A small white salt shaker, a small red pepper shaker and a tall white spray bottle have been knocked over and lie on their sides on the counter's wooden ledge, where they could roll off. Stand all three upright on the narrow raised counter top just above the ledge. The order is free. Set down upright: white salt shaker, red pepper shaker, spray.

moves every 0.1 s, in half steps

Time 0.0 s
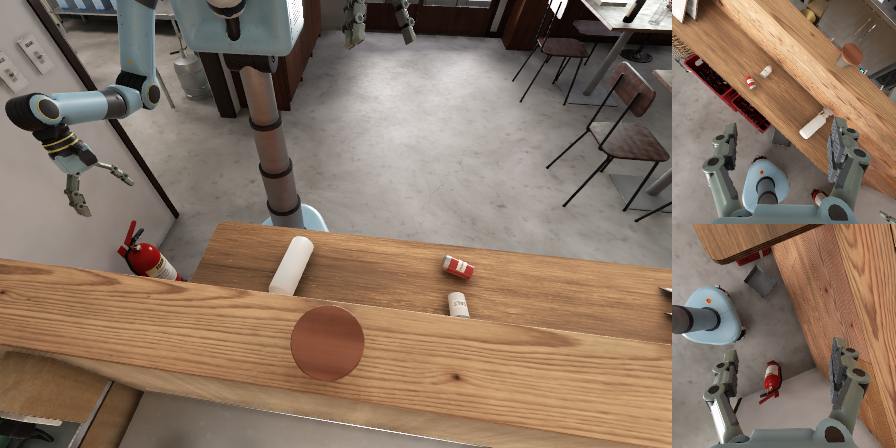C552 R353645382520596481453492412104e352619467 L519560396519579442417482448104e574522474

hold
R500504500 L500504500e497494503
R500518500e500518500 L501516497e497504503
R501534502e500534500 L502532499e498530501
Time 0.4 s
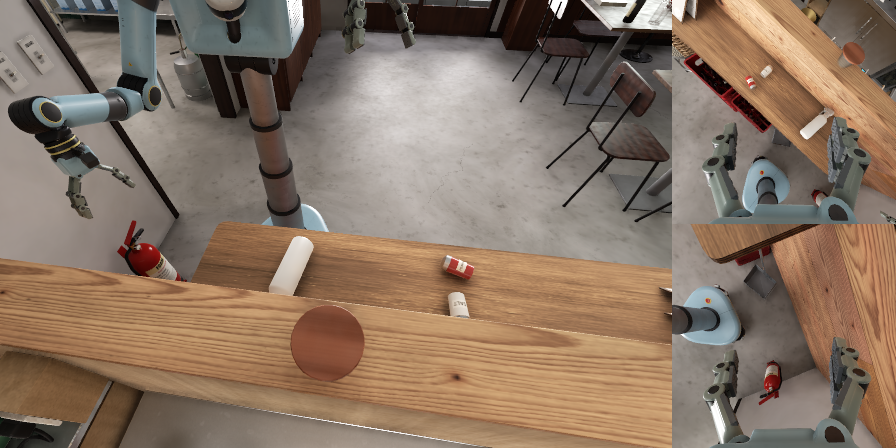C552 R353648382520596481453492412104e352620467 L520563395519579442417482448104e573522475

R501548502e501544502 L500546500e504560494
R500554500e501546504 L500554500e509588484
R500550500e501544502 L500550500e506576487
R500544500e501542502 L501544502e502554495
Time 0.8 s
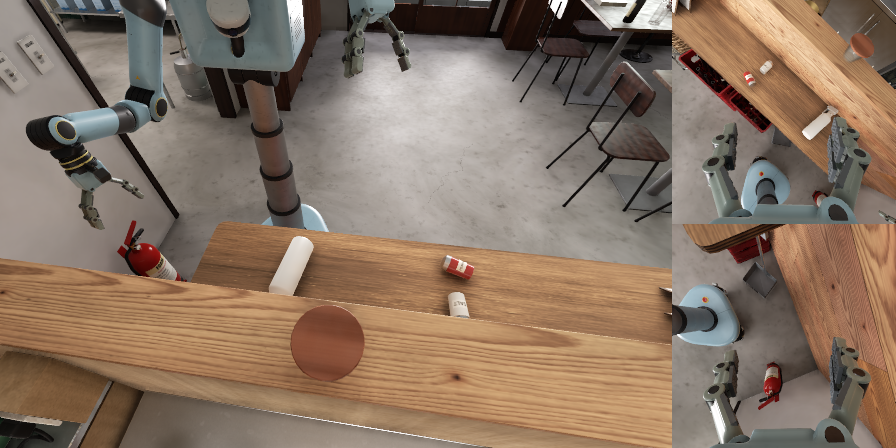C552 R353659382520596481453492412104e352630467 L520574395519579442417481448104e574537472

R498538501e500542500 L501540502e500540500
R499534503e499542498 L499536503e497518508
R500522500e499536496 L501524502e490488519
hold
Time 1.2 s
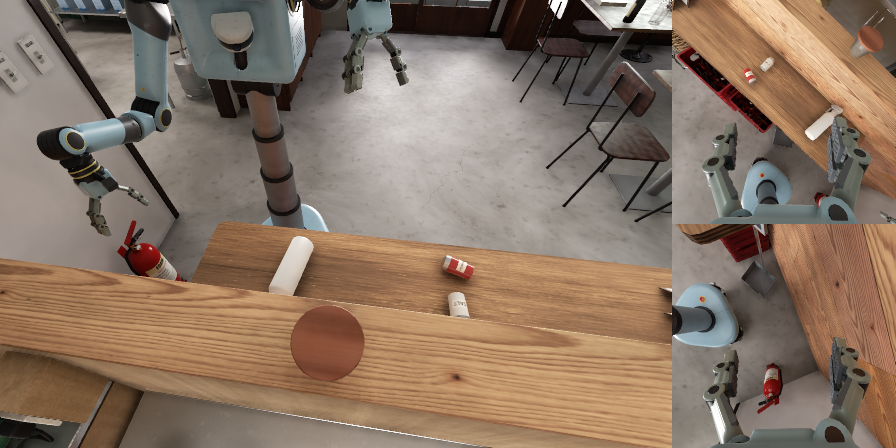C552 R353665382520596481453492412104e352638467 L520580395520579442417482448104e573541474

hold
hold
hold
L500502500
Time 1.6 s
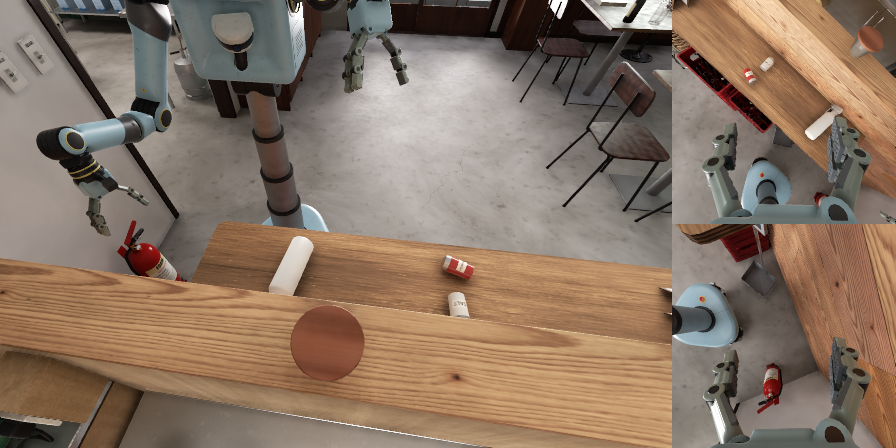C552 R353665382520596481453492412104e352639466 L520580395519579442417482448104e573540475

L502502499501498502500
L507508495501492504500
L511514489501484508500
L516518485499478513500
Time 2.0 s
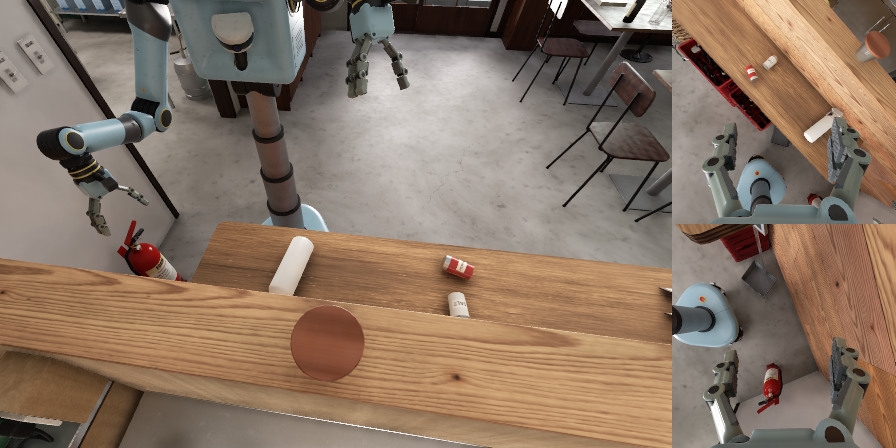C552 R353665382520596481453492412104e352639466 L521582394521580444422479441104e573539474

L519522482498474516500
L523526478499470518500
L526528479499468518472
R499500503 L524528480497466519500
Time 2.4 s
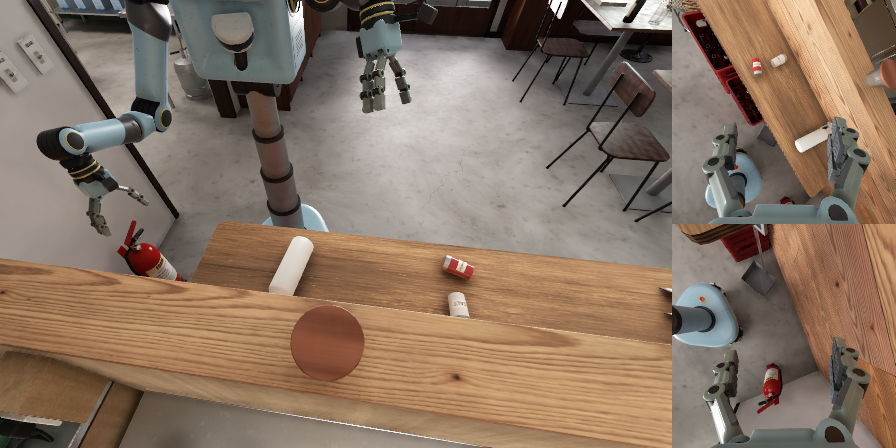C552 R353665382520596481453492412104e352639466 L526588389522582447440468426101e575550470

L524530480497466519500
L524530480496466517500e500516494
L523530482496466517500e500516496
R498500501 L523528482494466517500e499550486
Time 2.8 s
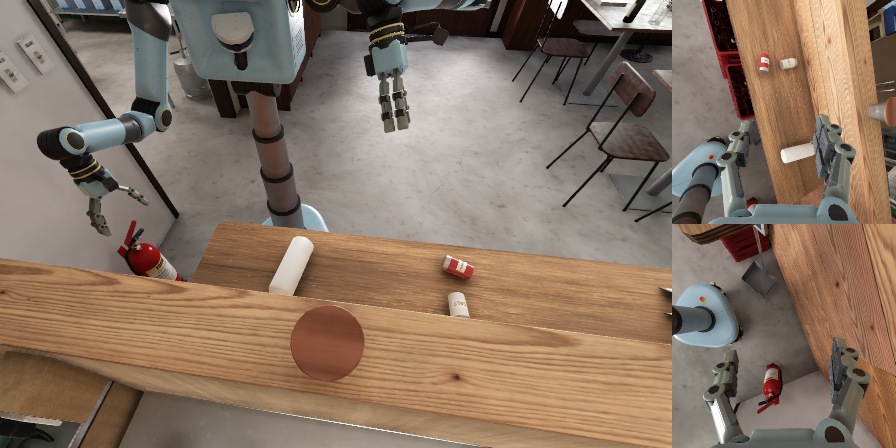C552 R353665382520596481453492412104e352639467 L531594384524584451466460415076e575558467

L523530482494466517500e498562484
L523530482494466517500
L521530483493466516500e497544493
L522530485493464516500e496554491
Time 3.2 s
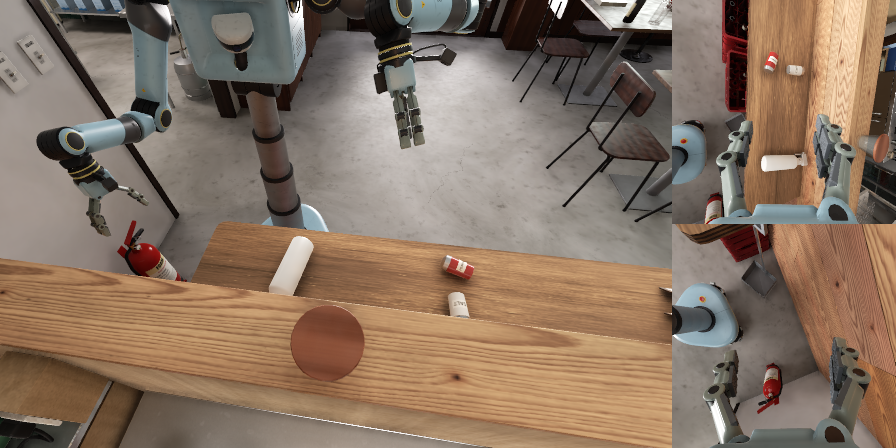C552 R353665382520596481453492412104e352639466 L536601380526584453494453412076e574569465

L522530485493464516500
L521532483491466516500
L519532484491466514500
L519530488493466514500
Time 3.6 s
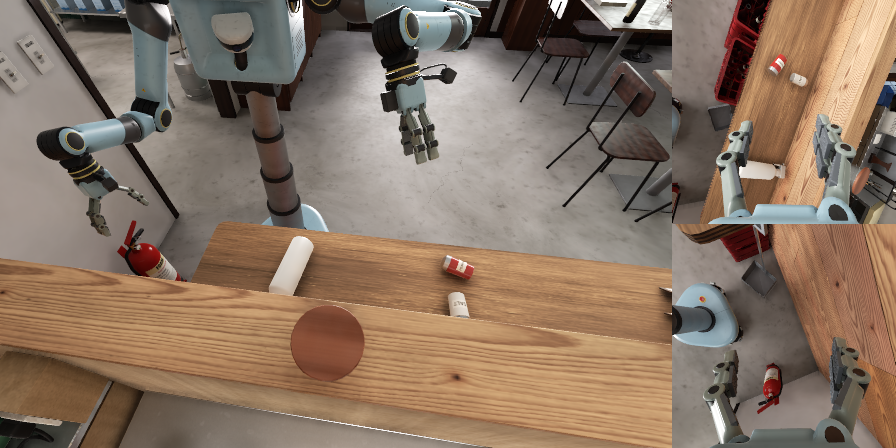C552 R353665382520596481453492412104e352639466 L540608377528585455522449417076e573578463

L518530486493466514500
L520530486491466514500
L520532486491464514500
L518530486491464514500
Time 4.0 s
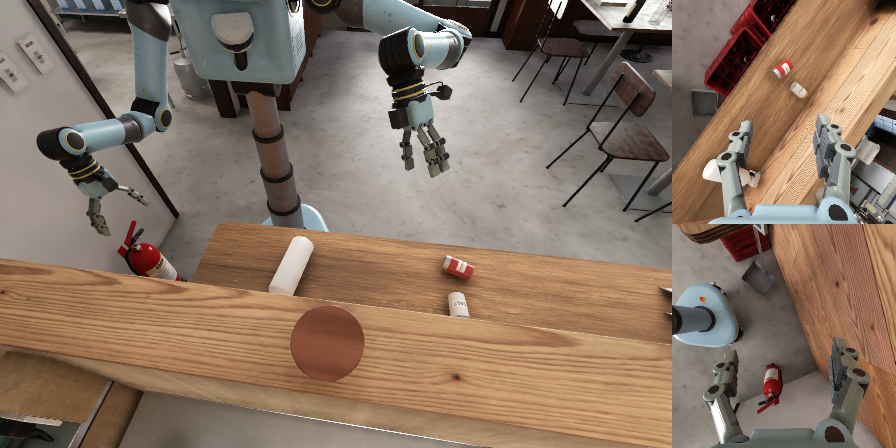C552 R353665382520596481453492412104e352639467 L545615374530585457548448430076e570588462

L517530484491466514500
L518532486491466514500
L518532486491466514500
L518532486493466514500
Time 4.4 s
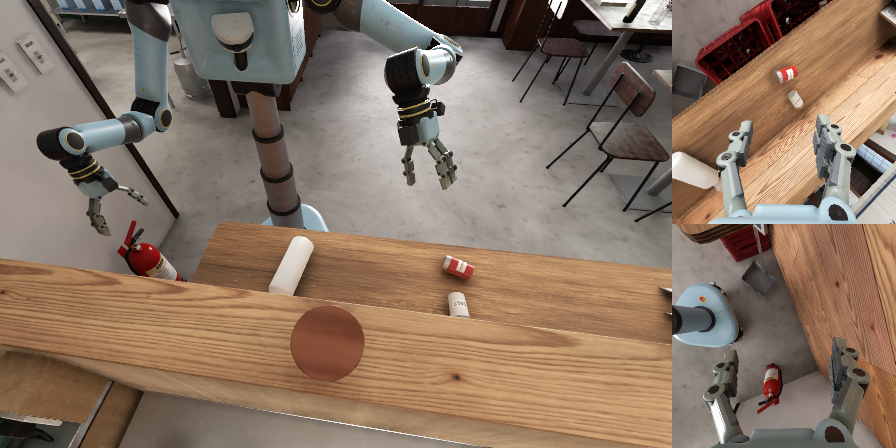C552 R353665382520596481453492412104e352639467 L549622370531586459570450448076e566596461

L518532486493464514500
L516532487490464513500
L516532487490466513500
L516532487490466513500
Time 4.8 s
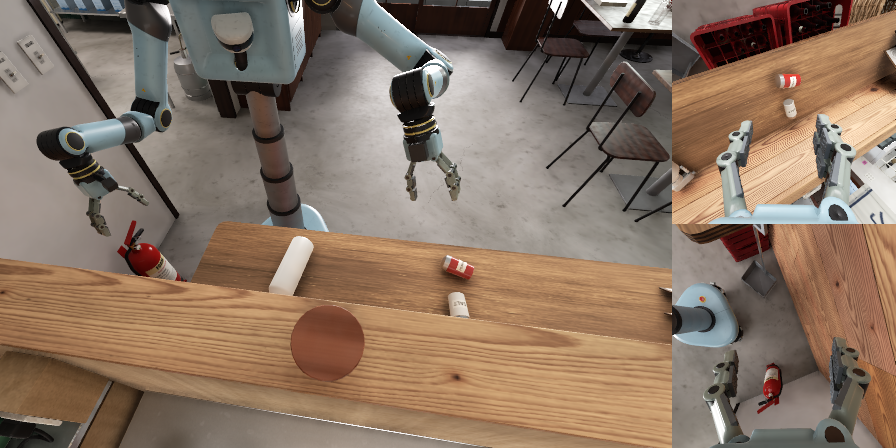C552 R353665382520596481453492412104e352639467 L553629367533587462585456472076e562604459

L518530486492464512500
L517530484492464512500
L516532485490464513500
L516534487490464513500
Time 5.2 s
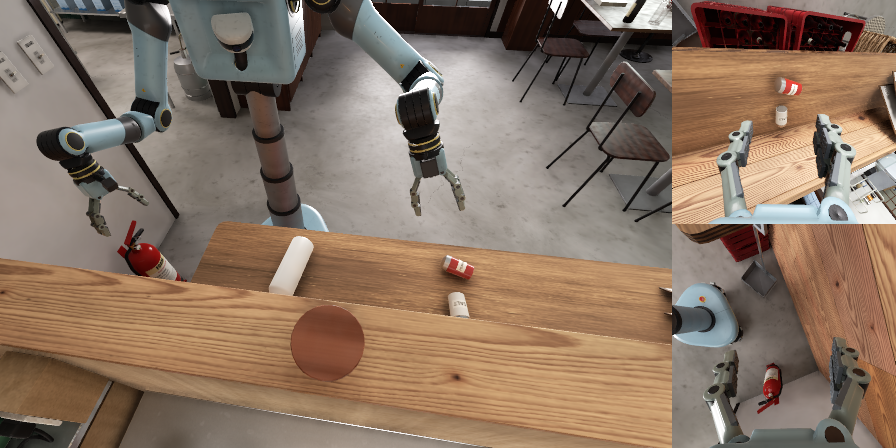C552 R353665382520596481453492412104e352639467 L556636364534587465593463499076e557610457

L516532487491464510500
L516532485491466510500
L514532486492466512500
L514532488490464513500
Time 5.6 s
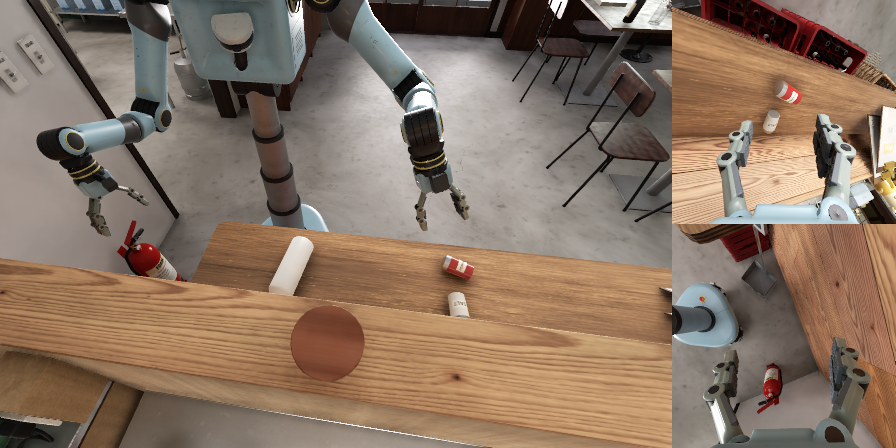C552 R353665382520596481453492412104e352639467 L560643361535589469593472526076e552615454

L516532487489464511500
L516532487491464510500
L514532488493464509500
L514532486491464510500
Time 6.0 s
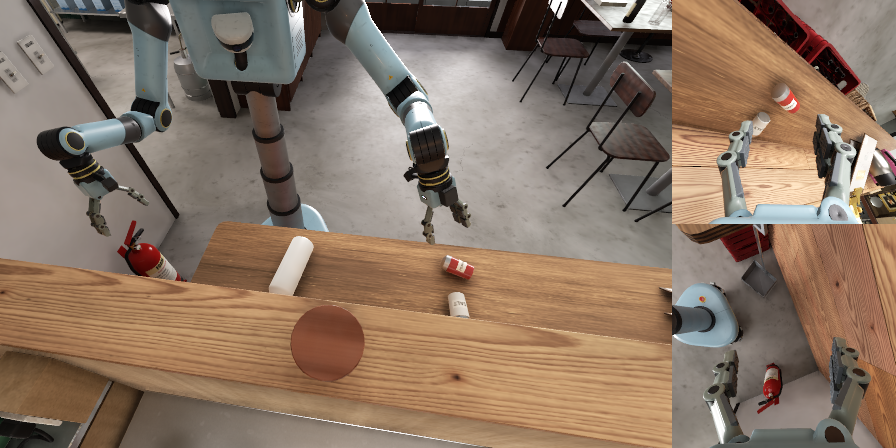C552 R353665382520596481453492412104e352639467 L563650358536590473584482551076e547618450

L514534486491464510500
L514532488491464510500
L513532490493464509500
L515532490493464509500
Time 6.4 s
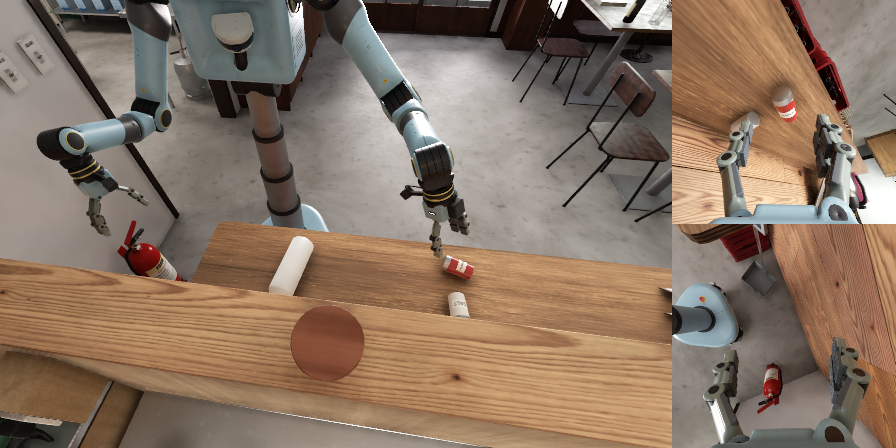C552 R353665382520596481453492412104e352639467 L567657355536591478568491573076e543619446

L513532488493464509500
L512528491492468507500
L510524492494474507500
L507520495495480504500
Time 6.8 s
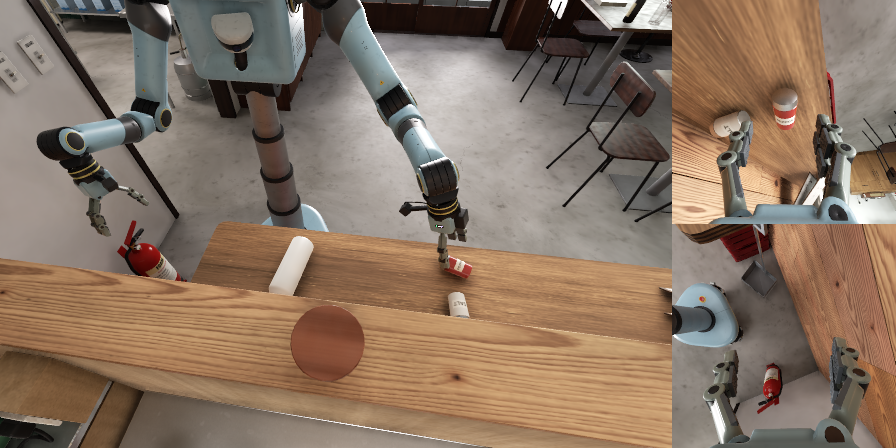C552 R353665382520596481453492412104e352639467 L569664353534592482550498586076e539620442

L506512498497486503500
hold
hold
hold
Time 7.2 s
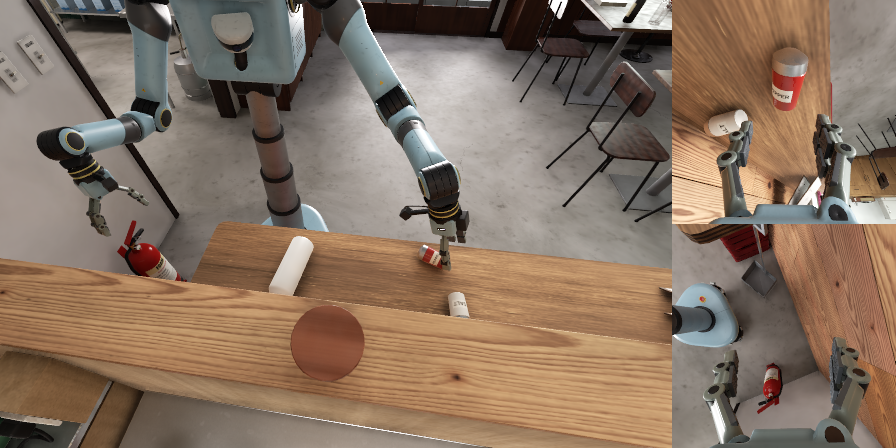C552 R353665382520596481453492412104e352639467 L569665353534592482546500589076e539619441

hold
hold
L494484500496502501500
L486466503491504506500
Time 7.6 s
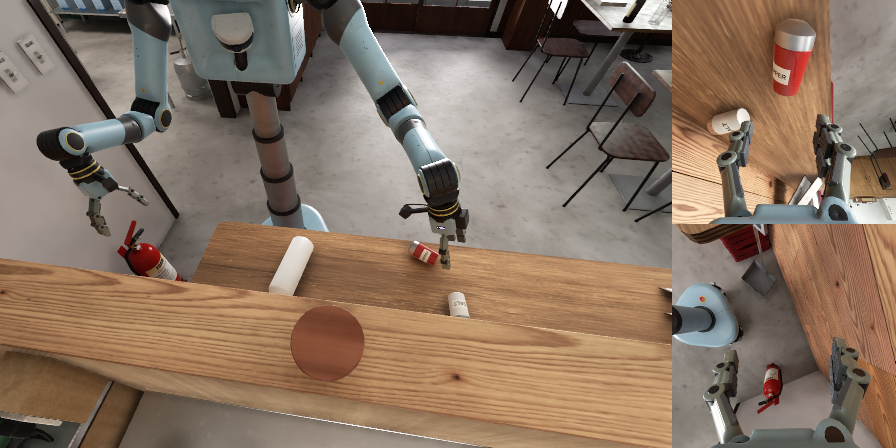C552 R353665382520596481453492412104e352639467 L569663352533592480547502588076e539619442

L477450512490508506500
L466442518490510506500
L452444526494512507500
L439456535498512505500
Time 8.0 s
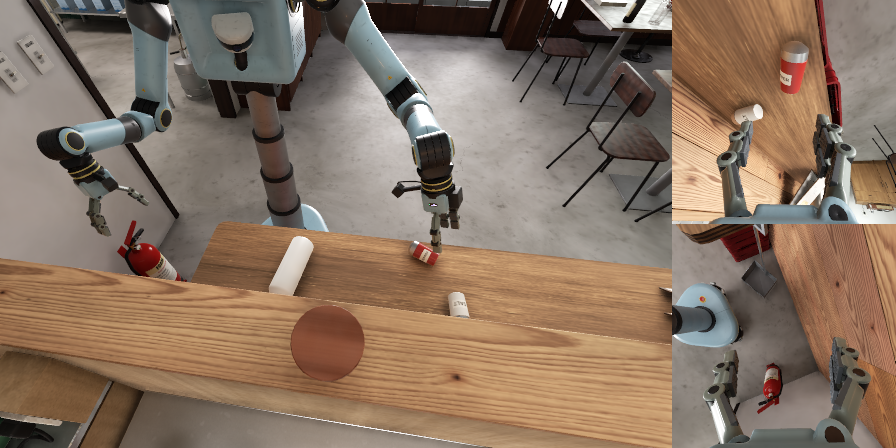C552 R353665382520596481453492412104e352639466 L560651357528592472553509584076e547618449

L433488542503508501500
L436520545506506498500
L458548534509502496500
L481558518509500494500
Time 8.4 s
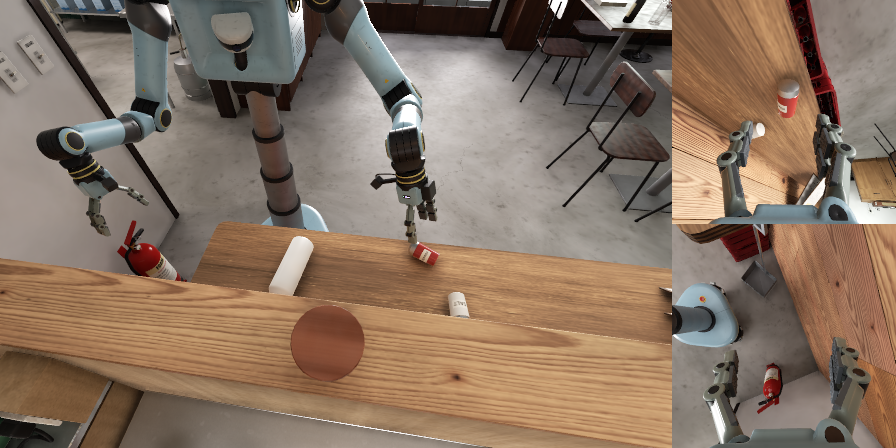C552 R353665382520596481453492412104e352639466 L549657365529592475556504583076e545622455

L498554505509498494500
L504540500507498495500
L502520499
L501506502
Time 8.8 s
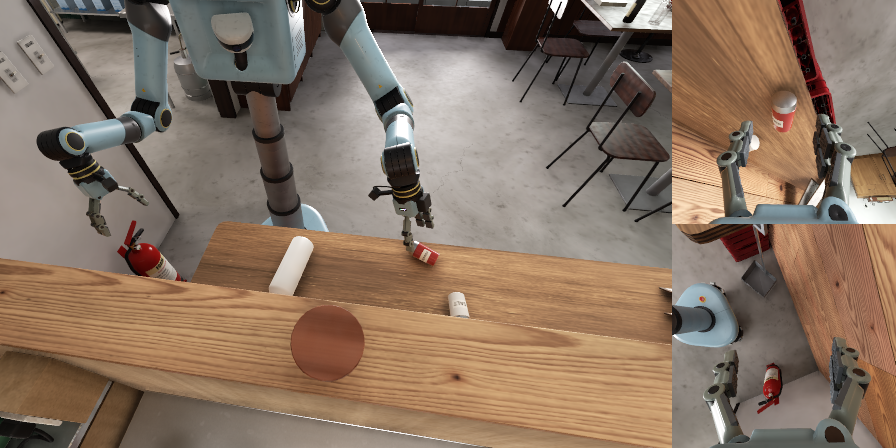C552 R353665382520596481453492412104e352639466 L550664365532592479555500583076e540627454

hold
hold
L509520494500498500500
L515542490
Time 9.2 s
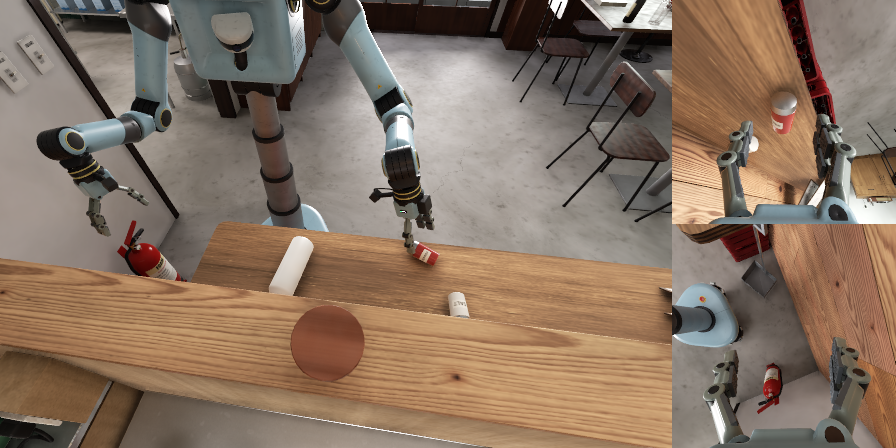C552 R353665382520596481453492412104e352639467 L551667364532592479555500584076e539627454

L519554488500498500500
L522554489
L516544491499498498500
L511530496
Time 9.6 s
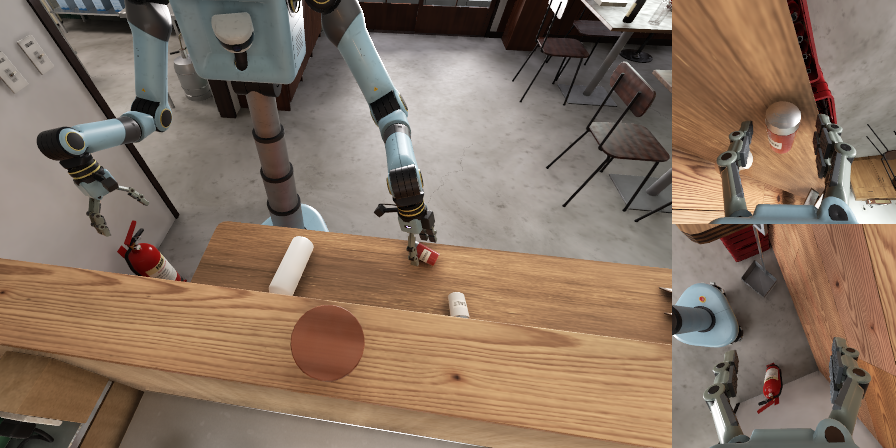C552 R353665382520596481453492412104e352639467 L555677362533592480554499584076e536629453

L506514498
hold
hold
L498498501500500500460
L500500500500500500460
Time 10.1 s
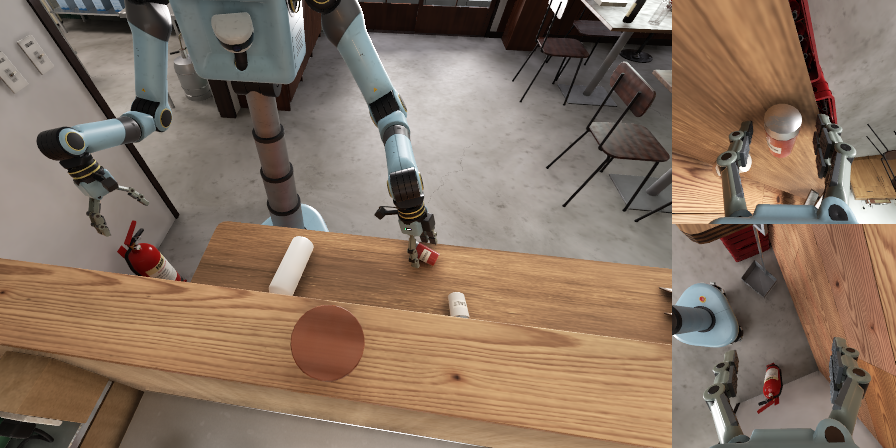C552 R353665382520596481453492412104e352639467 L555678362533592479554499584076e535629453

L500500500500500500460
L501500502500500500464
hold
hold
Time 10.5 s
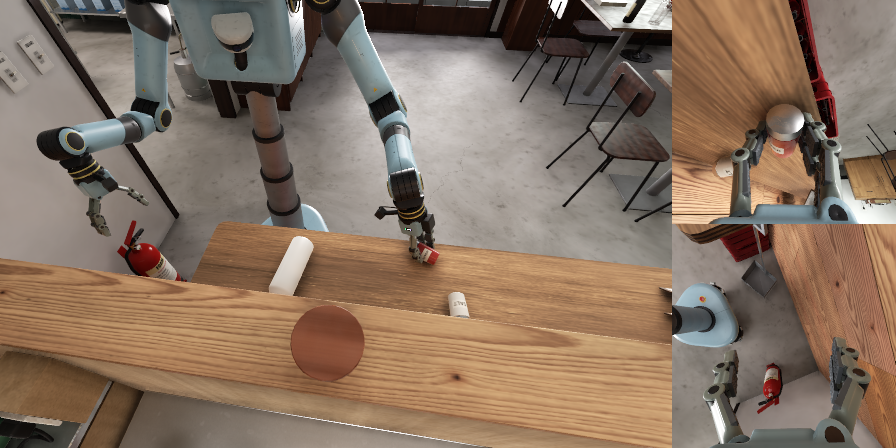C552 R353665382520596481453492412104e352639467 L555678362533592479554499584039e536629453

L500498500
hold
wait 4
L498496501
hold
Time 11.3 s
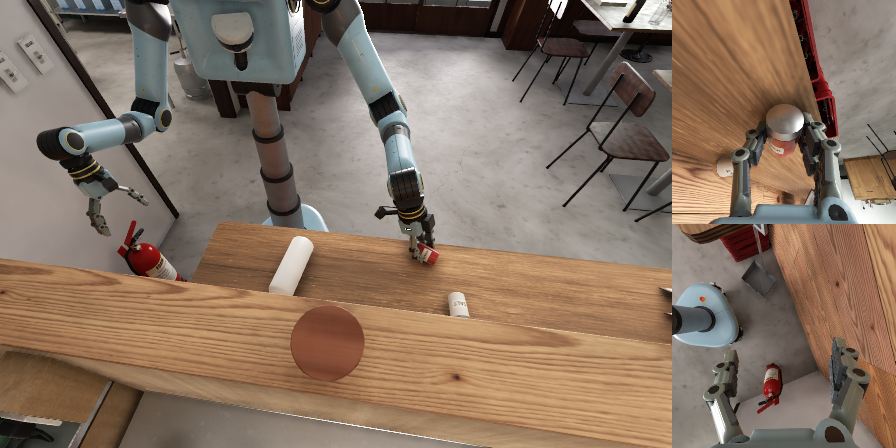C552 R353665382520596481453492412104e352639467 L555678361533592479554500584038e535629453

hold
hold
L501480502
L501458502501500502500
L500436500
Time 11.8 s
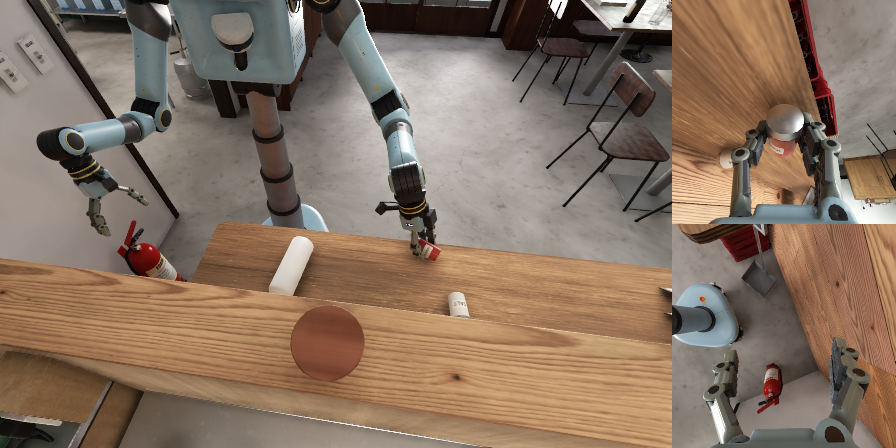C552 R353665382520596481453492412104e352639467 L555672362533592480554500584038e537628453

L500420500501500502500
L500410500501500504500
L495408498502500506500
L467424483500496515500
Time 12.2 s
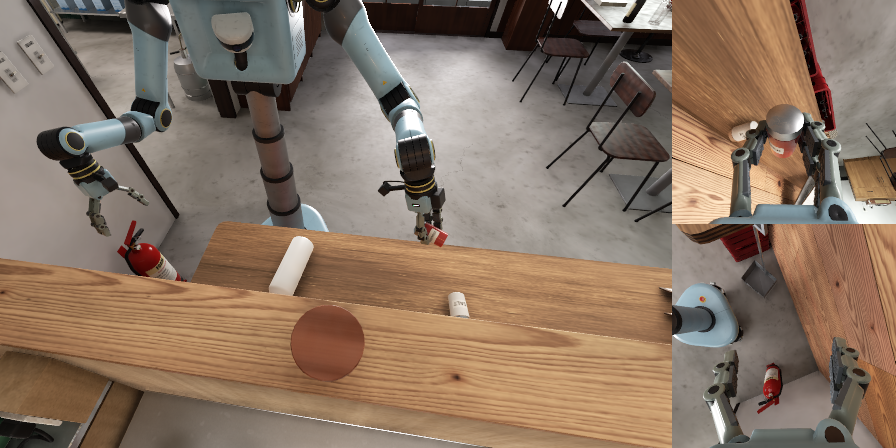C552 R353665382520596481453492412104e352639467 L554654361530593480554501584038e543622450

L434442468496492527500
L414454457494490535500
L409454455495490536500
L408454457494490539500
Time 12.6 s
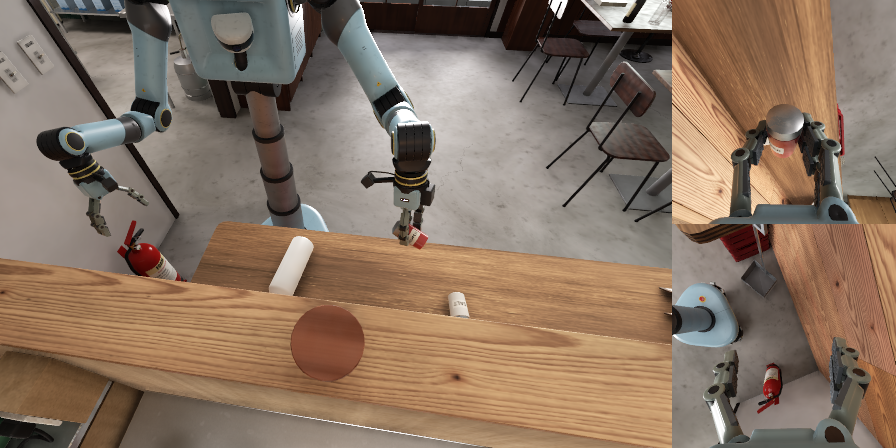C552 R353665382520596481453492412104e352639466 L536644352507597478545516588038e537620439

L408454459494490539500
L408452459496490538500
L409452461496488538500
L409452461498488538500
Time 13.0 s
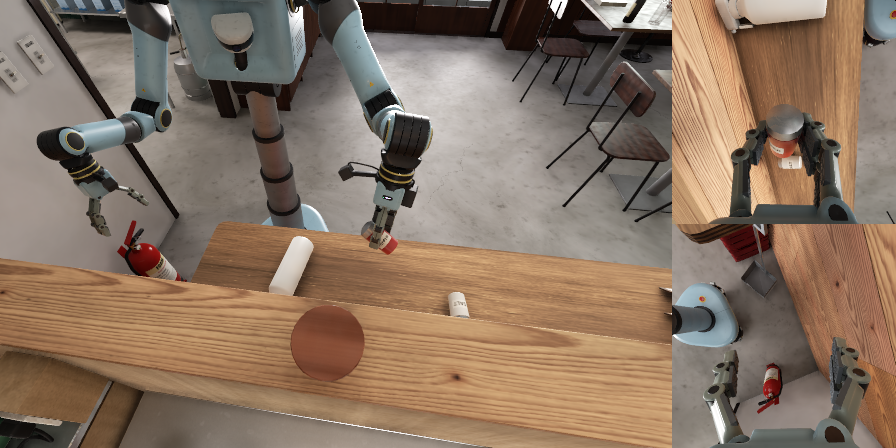C552 R353665382520596481453492412104e352639467 L517635344482595475530530591038e529616430

L408450464498488538500
L408448464500486537500
L408448464501486536500
L405448462501486536500
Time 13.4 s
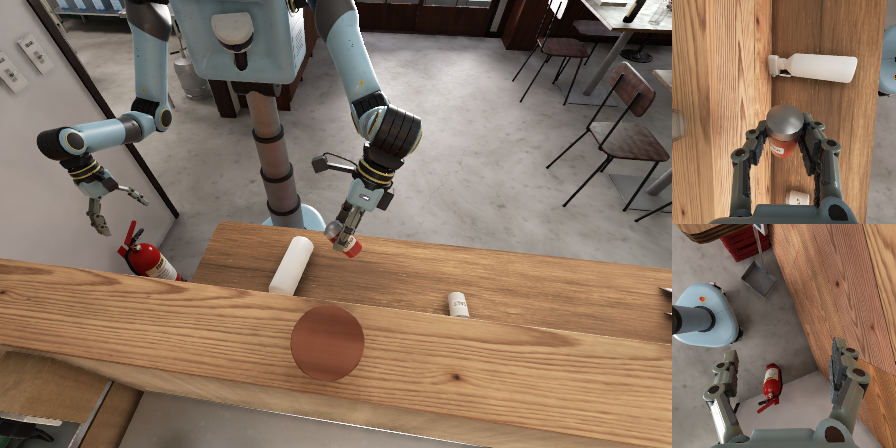C552 R353665382520596481453492412104e352639467 L497624335460588473513534593038e520613421

L405446461503484533500
L405446461504482533500
L403448461504484533500
L404452459504484533500
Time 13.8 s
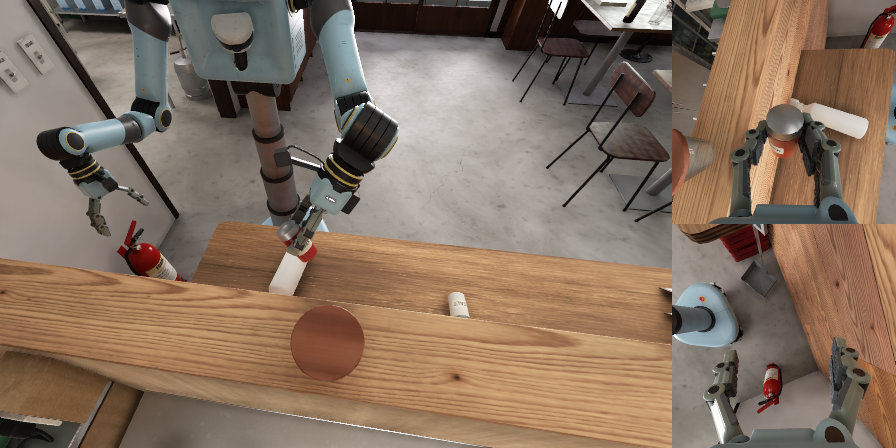C552 R353665382520596481453492412104e352639466 L476613327444577470493532595038e510608414

L404454454504484533500
L403458452504484533500
L403462452504484531500
L403470451504484531500
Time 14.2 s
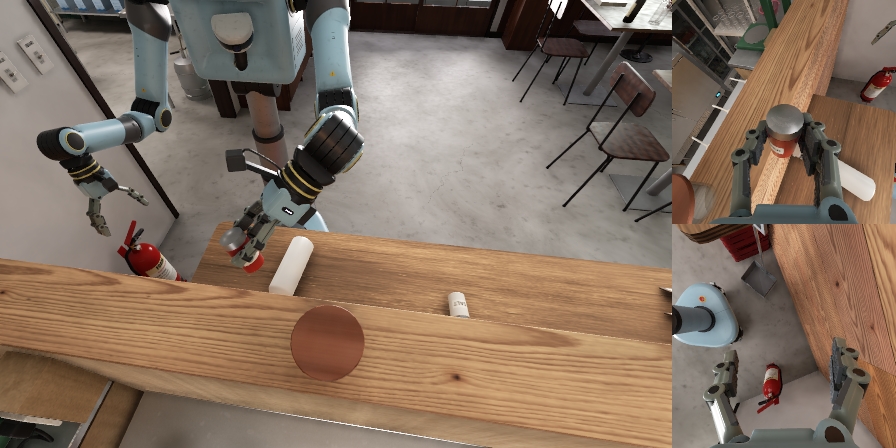C552 R353665382520596481453492412104e352639467 L456605316431564466476524594038e498601409

L401476451503482529500
L399484452504478526500
L399490457506474526500
L398498459505470524500
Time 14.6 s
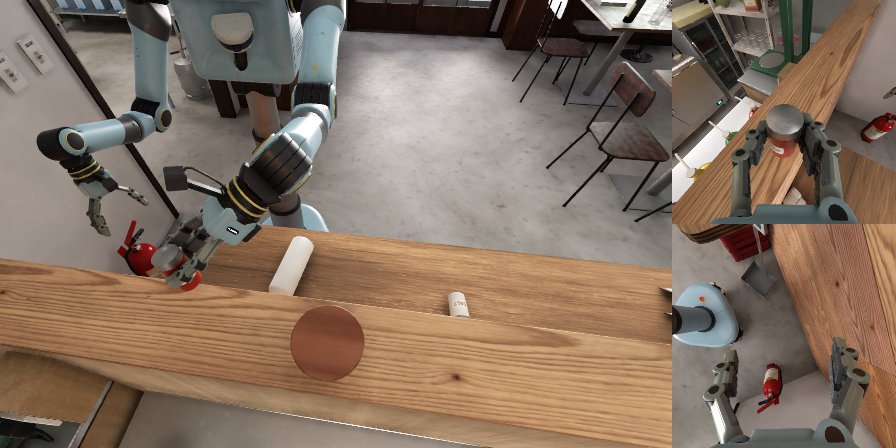C552 R353665382520596481453492412104e352639467 L434602306425551458458513590038e486596406

L399506463506470521500
L408512470506472519500
L422516477505474517500
L442518484503478512500
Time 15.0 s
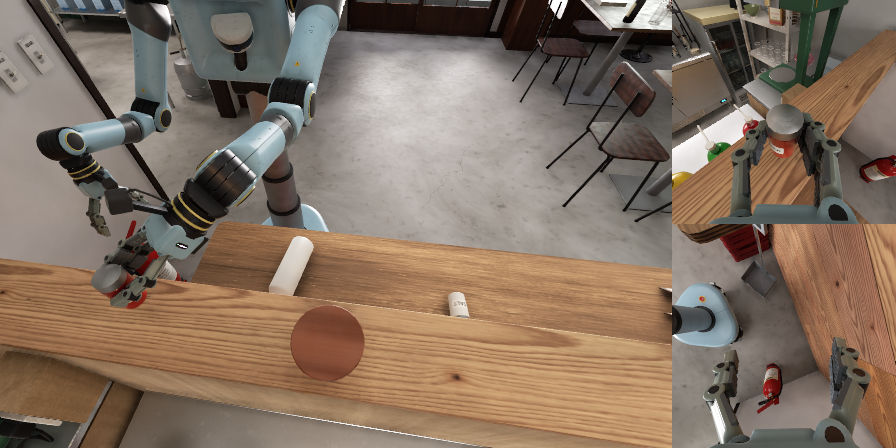C552 R353665382520596481453492412104e352639466 L415605300428544446441502580038e473594407

L459516488503482507500
L479510496501490504500
hold
L503502501
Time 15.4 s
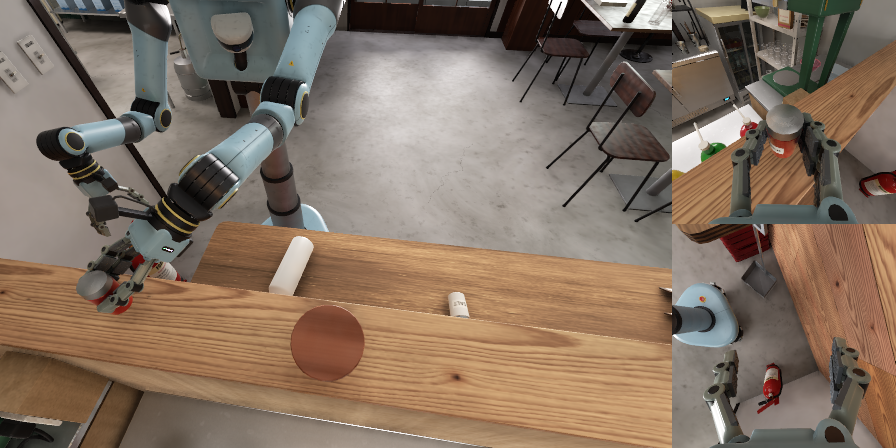C552 R353665382520596481453492412104e352639466 L411606299431542442436500577038e469594408

hold
L503504501
L501520502
L501536502
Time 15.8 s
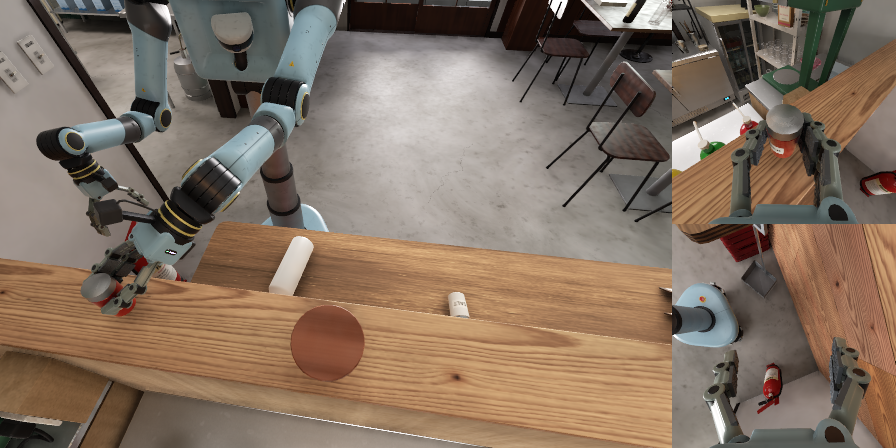C552 R353665382520596481453492412104e352639467 L411609299431543442436500577038e469595408

L500538500
L500530500
L501522502
L501514502
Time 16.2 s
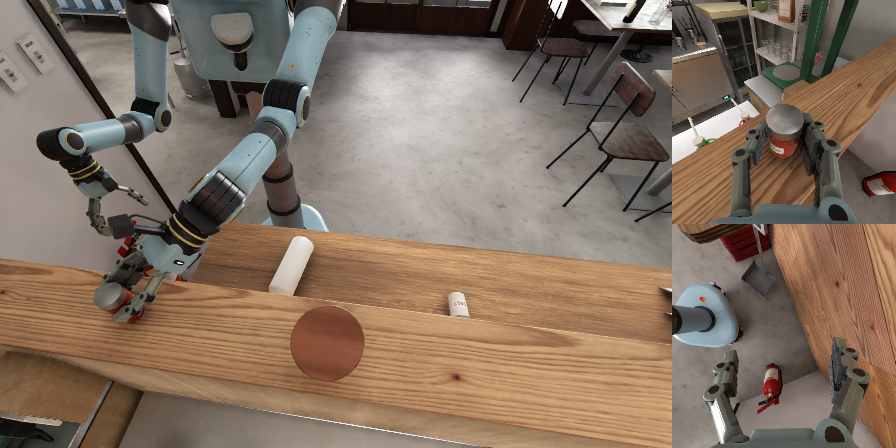C552 R353665382520596481453492412104e352639467 L411615299431542442436500577038e470596409

hold
L501506502
hold
hold
L501506502500500500537
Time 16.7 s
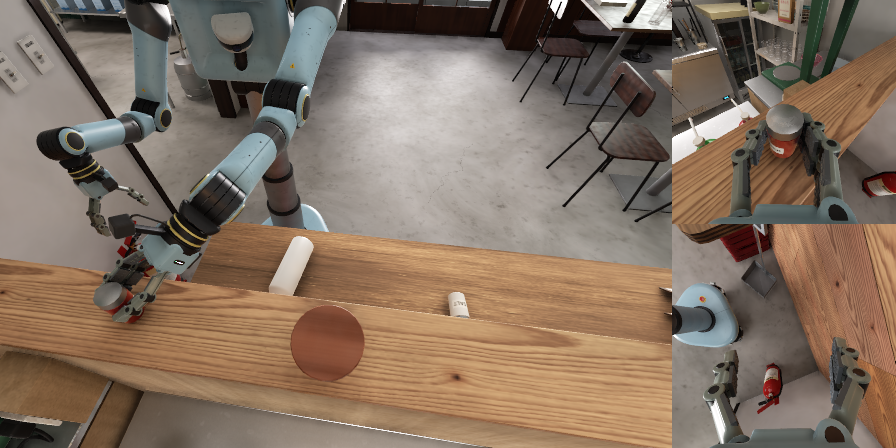C552 R353665382520596481453492412104e352639467 L411615299430542442436500577038e470597409

hold
hold
hold
hold
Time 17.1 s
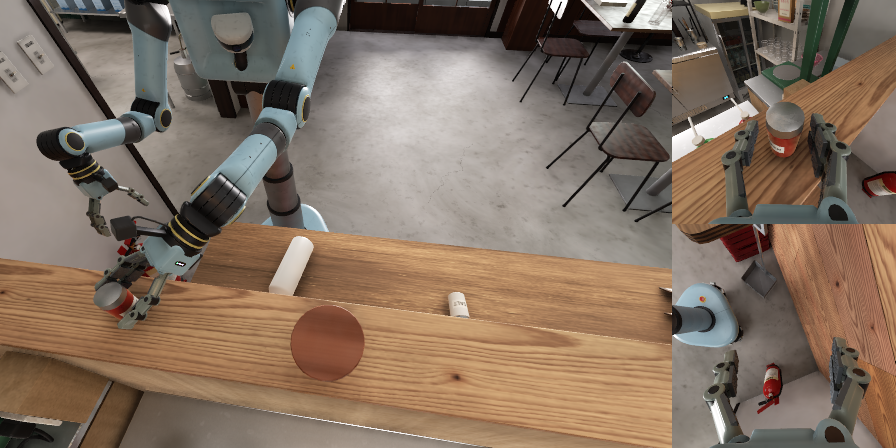C552 R353665382520596481453492412104e352639466 L411616299430542442436500577072e470597409

hold
L503498503
L513490512
L529482523
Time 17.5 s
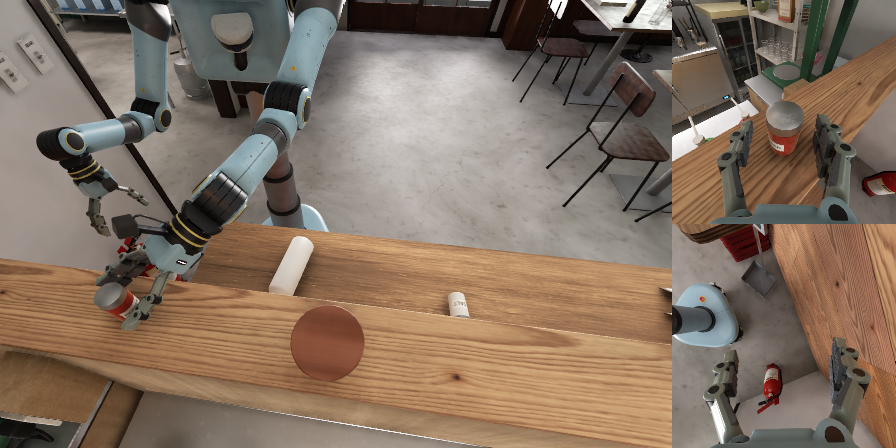C552 R353665382520596481453492412104e352639467 L412616300431542442436500577076e470599410

L539474534
L545472538
L542474535
L533480528
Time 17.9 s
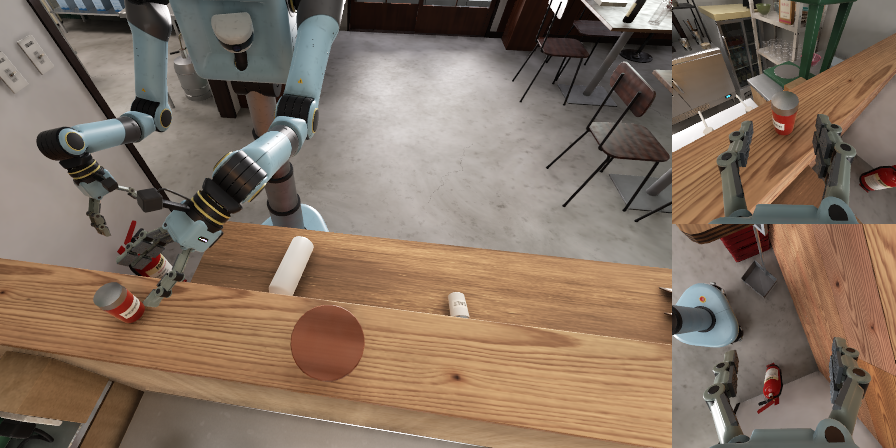C552 R353665382521596481453492412104e352639466 L421610307431542441435500576076e474610415

L519488516
L507494506
hold
hold
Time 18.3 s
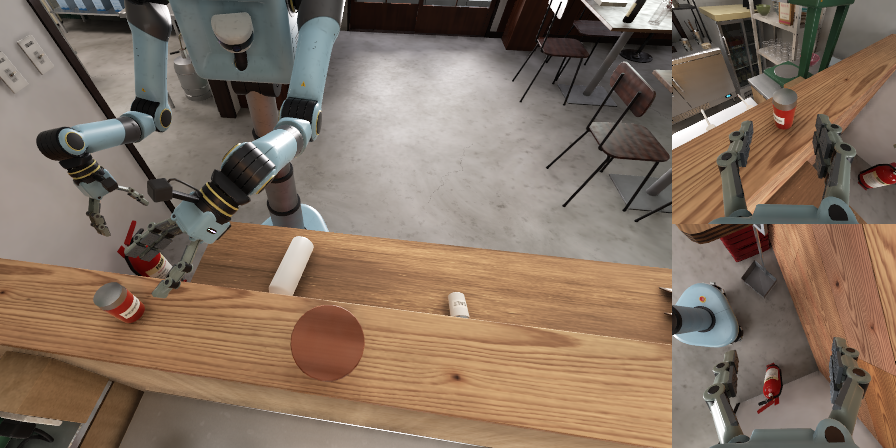C552 R353665382520596481453492412104e352639466 L423609309431542442436500576076e476611416

L506502510502498495528
L517504521506496489500
L526506533510494483500
L533508539513490480500
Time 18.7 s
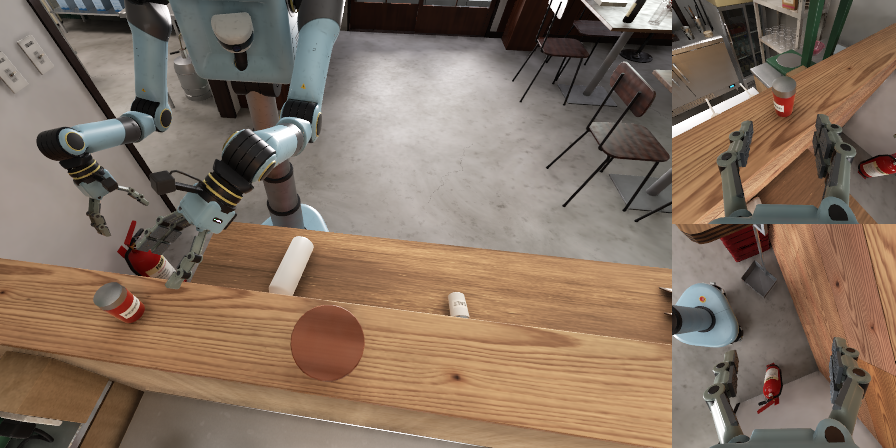C552 R353665382520596481453492412104e352639466 L427610314437551442433502574076e475614418

L540514546516486476500
L544518551518484475500
L549526553520482475500
L552536555520482475500
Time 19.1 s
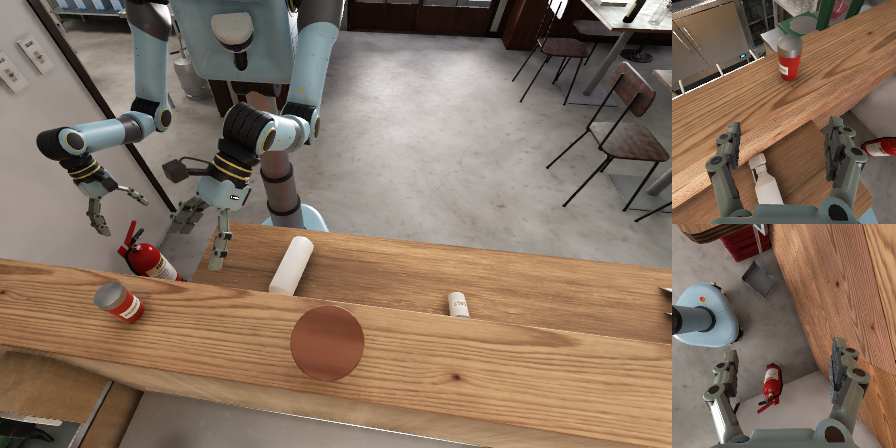C552 R353665382521596481453492412104e352639466 L437615325455568443425505566104e474619422

L557550557521482477500
L559562556522482478500
L563568555522482480500
L562570553523482482500
